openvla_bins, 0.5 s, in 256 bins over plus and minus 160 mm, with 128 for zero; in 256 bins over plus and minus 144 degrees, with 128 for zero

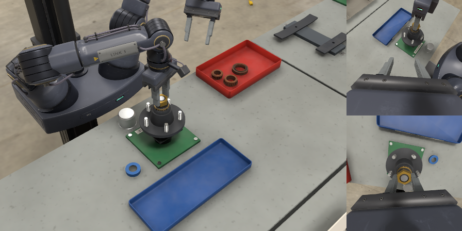R -37 -54 1197, 1 71 70, -57 58 -58, 36. L 77 -246 1274, -19 98 11, -95 -21 22, 58. Base. Camera 994, -1 -71 -70

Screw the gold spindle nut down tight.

128 128 128 128 143 143 0 128 128 128 128 128 128 135 128 128 128
